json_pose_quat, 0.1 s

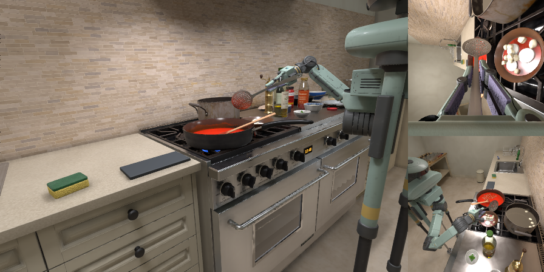R 677 -2 1131, 20 90 -39, 6 -41 -91, 13. Base. Camera -186 856 1224, 85 -45 -27, -49 -87 -6
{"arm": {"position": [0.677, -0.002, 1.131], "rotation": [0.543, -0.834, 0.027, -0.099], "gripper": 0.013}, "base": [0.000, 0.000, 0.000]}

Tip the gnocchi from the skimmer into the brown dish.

{"arm": {"position": [0.722, 0.023, 1.160], "rotation": [0.497, -0.856, -0.064, -0.128], "gripper": 0.000}}
